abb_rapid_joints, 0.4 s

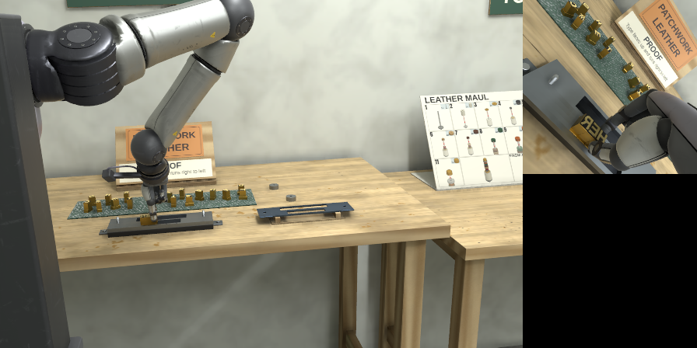R joints 124 55 2 137 -1 50 -54, 354 -213 36, 1 0 -100, 100 -2 1, 5, tips 13 26 104, 13 50 106, 6 38 53, -8 36 47. Torso joints 836. Base. Camera -750 -312 435, 95 -12 -28, -14 -99 -3
MoveAbsJ [124.2,55.1,2.1,137.2,-0.6,49.5,-53.9], vmax, fine, tool0;
g_MoveTo 4.9;
Set_thumb [12.7,26.2,104.4];
Set_index [13.1,49.7,105.6];
Set_middle [5.5,37.7,52.6];
Set_ring [-8.4,36.0,46.6];
Set_torso [836.1];
Set_base [0.0,0.0,0.0];

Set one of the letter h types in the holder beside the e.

MoveAbsJ [123.7,54.9,2.5,137.2,-0.5,49.8,-53.8], vmax, fine, tool0;
g_MoveTo 6.6;
Set_thumb [12.4,24.4,104.3];
Set_index [12.6,51.5,105.6];
Set_middle [5.5,37.7,52.5];
Set_ring [-8.4,36.1,46.5];
